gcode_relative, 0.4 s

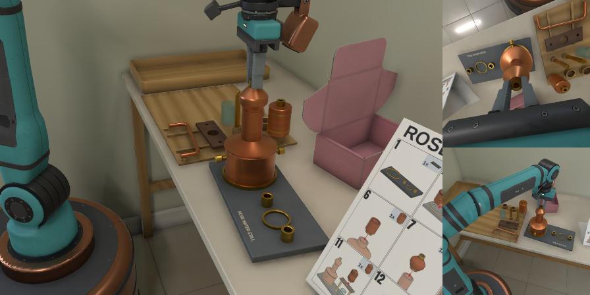R 573 -255 240, 0 0 -100, -3 100 0, 21. Camera 324 -1004 531, 21 84 -49, 97 -23 2

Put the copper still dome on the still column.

G91 G1 X-0.1 Y0.1 Z-0.6 A0.0 B0.0 C0.0 S36.4
